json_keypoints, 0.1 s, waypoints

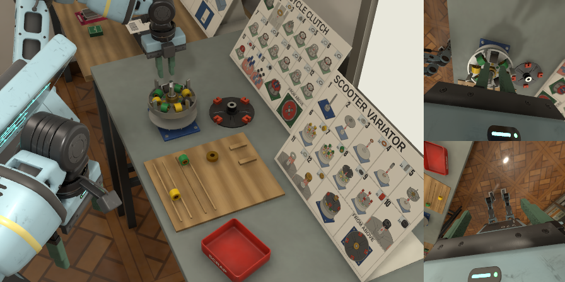R 365 -20 1203, 0 0 -100, 0 -100 0, 110. L 203 673 990, 0 0 -100, 73 69 0, 22. Base. Camera 750 -457 1946, -24 67 -70, 94 34 0
{"right": {"points": [364.6, -19.9, 1323.5, 364.7, 45.2, 1203.5, 364.8, -84.8, 1203.4]}, "left": {"points": [202.9, 672.7, 1109.6, 218.5, 687.1, 989.7, 188.3, 658.5, 989.5]}, "base": [0.0, 0.0, 0.000]}

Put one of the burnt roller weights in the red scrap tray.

{"right": {"points": [364.4, -20.1, 1323.6, 364.5, 45.0, 1203.6, 364.6, -85.0, 1203.5]}, "left": {"points": [202.8, 671.6, 1084.6, 218.2, 687.2, 964.8, 188.4, 658.2, 964.4]}, "base": [-0.1, -0.2, 0.000]}
